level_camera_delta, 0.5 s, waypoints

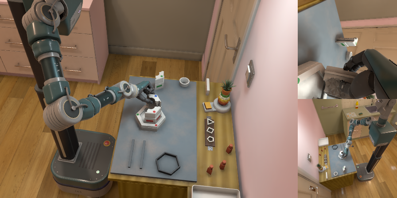R 37 1066 944, 68 73 -6, 10 -1 100, 14, tips 15 32 124, 24 62 125, 6 59 126, -10 43 56, -22 42 51. Base. Camera 1178, 2 75 66, 100 -2 0

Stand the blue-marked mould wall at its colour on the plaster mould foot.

R501503492499499498486t501512496i499496499m500493497r500501500l501499501 B500500500
